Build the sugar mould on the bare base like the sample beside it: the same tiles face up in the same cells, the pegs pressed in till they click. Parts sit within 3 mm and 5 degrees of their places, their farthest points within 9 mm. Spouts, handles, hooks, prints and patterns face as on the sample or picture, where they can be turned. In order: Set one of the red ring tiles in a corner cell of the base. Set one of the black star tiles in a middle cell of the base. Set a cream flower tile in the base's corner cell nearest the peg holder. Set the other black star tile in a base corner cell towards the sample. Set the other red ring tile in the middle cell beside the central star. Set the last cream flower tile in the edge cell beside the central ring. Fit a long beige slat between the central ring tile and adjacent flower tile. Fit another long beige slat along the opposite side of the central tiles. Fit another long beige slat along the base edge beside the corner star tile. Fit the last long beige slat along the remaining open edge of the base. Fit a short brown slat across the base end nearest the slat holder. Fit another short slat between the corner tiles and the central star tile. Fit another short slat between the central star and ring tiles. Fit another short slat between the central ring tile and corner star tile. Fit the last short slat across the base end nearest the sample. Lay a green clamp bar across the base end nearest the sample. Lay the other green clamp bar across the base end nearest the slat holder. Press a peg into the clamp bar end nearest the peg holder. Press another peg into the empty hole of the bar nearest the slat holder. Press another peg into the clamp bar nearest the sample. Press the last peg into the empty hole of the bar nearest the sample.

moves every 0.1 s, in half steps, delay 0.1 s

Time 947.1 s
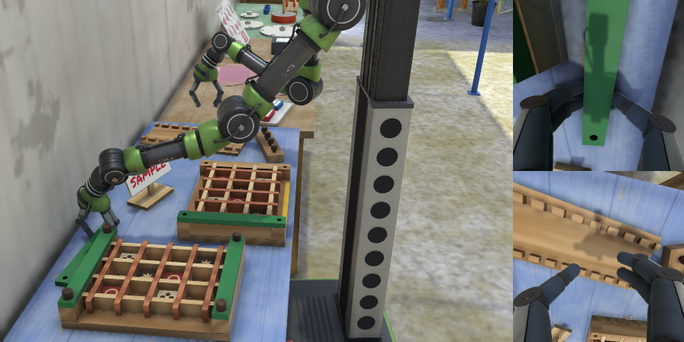C527 R455687749500600500598500518048t500467645i512532647m488532647e543658711 L392721579500600500402500521031t500523645i512475646m488475646e490637589

L502470500t500470485i500527490m500527490
L504452501496500501500
L504438503494500501500t500471486
L504440503494500501500
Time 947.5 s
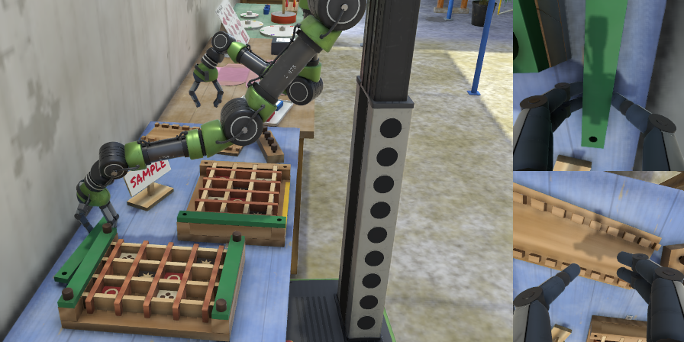C527 R455687749500600500598500518048t500467645i512532647m488532647e543658711 L392715579499600498402500521030t500522644i512475646m488475646e492638590

L502450500
L502470500
L502486498498500500500
hold
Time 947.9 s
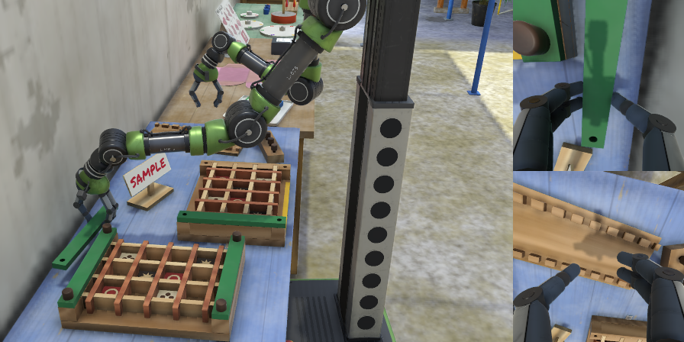C527 R455687749500600500598500518048t500467645i512532647m488532647e543658711 L392708580499600496402500521030t500522644i512475646m488475646e495640591

hold
hold
L505480503
L509458506500502500500
L514426511500506500500
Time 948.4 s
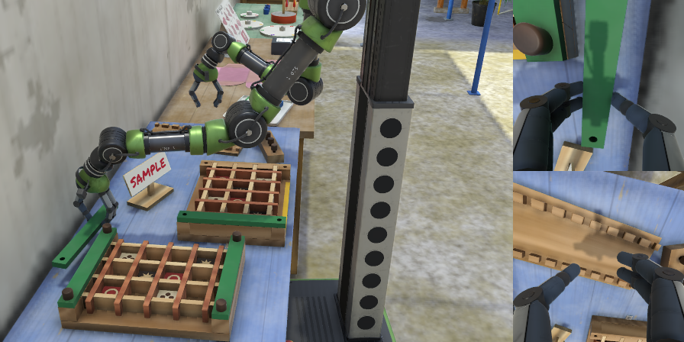C527 R455687749500600500598500518048t500467645i512532647m488532647e543658711 L392706580499600496402500521030t500522644i512475646m488475646e495641591

L522402514500508500500
L532380523500510500500
L543372529500514500500
L566396548500522500500
